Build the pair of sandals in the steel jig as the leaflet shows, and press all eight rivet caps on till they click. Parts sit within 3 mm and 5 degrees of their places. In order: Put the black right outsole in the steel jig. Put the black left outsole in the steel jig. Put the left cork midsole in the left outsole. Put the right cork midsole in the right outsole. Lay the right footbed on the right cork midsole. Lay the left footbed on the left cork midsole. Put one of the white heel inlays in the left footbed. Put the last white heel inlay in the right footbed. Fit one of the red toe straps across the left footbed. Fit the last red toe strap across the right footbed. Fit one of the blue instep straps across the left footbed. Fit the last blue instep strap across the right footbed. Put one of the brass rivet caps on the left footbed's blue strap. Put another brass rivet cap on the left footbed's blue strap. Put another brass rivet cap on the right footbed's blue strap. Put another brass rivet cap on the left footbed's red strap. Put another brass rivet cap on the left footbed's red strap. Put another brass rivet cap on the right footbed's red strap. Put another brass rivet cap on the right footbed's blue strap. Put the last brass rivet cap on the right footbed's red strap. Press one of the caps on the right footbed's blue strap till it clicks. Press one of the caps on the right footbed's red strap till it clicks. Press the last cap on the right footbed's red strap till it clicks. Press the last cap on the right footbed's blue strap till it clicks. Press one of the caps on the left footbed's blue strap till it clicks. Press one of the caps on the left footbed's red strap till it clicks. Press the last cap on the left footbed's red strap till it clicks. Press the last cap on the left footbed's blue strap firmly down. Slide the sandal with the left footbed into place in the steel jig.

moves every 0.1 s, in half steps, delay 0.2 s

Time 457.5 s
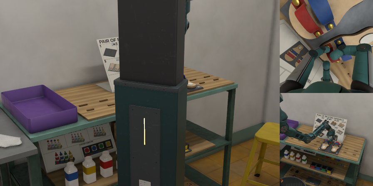C518 R530638739500600501457501410011t500503651i517510612m483510613e524603661

R496476495500500500500t500494504
R485458489509496496500
R471452477521492493500t500501500
R460466467527488491500t500503498
R460484465530486490500t500503498
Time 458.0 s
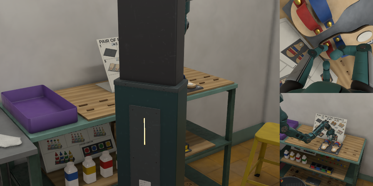C518 R528632737502600505459505409012t500496655i517510612m483510613e522606658

R458502465531486487500t500502499
R458514465530488488500
R464530470526490489500
R471544477520490492500
R484546487511494495500
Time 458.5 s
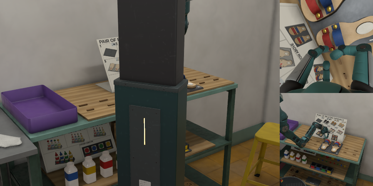C518 R517630729509594532471533410009t500500653i517510612m483510613e518620639

R494536496
R498524501
R500518500
R499518498
hold
